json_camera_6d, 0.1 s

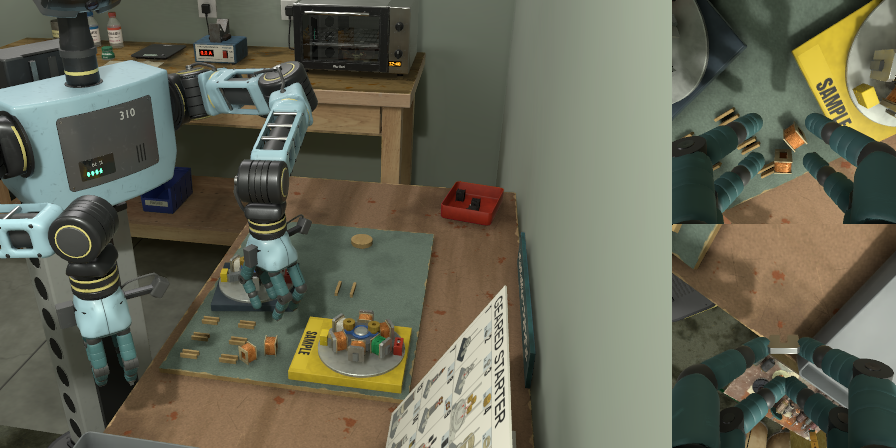R -307 202 944, 1 89 46, 48 40 -79, 18, tips 19 -17 130, 19 17 130, -19 6 130, -19 -3 131. L -102 131 1142, 4 89 46, 74 29 -61, 32, tips 19 24 131, 19 -24 131, -19 -24 131, -19 24 131. Base. Camera 733, -1 -89 -46
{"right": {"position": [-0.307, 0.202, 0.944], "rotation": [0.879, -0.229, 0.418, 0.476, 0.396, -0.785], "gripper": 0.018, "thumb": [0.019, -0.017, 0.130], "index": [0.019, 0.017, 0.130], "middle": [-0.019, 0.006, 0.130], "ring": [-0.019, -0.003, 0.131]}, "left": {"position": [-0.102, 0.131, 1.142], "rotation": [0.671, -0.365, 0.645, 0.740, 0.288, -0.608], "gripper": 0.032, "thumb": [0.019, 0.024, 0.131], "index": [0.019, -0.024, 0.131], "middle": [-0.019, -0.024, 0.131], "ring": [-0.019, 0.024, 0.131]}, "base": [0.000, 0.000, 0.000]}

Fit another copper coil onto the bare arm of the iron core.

{"right": {"position": [-0.307, 0.202, 0.944], "rotation": [0.879, -0.229, 0.417, 0.476, 0.397, -0.785], "gripper": 0.003, "thumb": [0.019, 0.012, 0.116], "index": [0.018, -0.027, 0.096], "middle": [-0.019, -0.034, 0.095], "ring": [-0.019, 0.037, 0.092]}, "left": {"position": [-0.150, 0.160, 1.099], "rotation": [0.698, -0.337, 0.632, 0.716, 0.311, -0.624], "gripper": 0.032, "thumb": [0.019, 0.024, 0.131], "index": [0.019, -0.024, 0.131], "middle": [-0.019, -0.024, 0.131], "ring": [-0.019, 0.024, 0.131]}, "base": [0.000, 0.000, 0.000]}
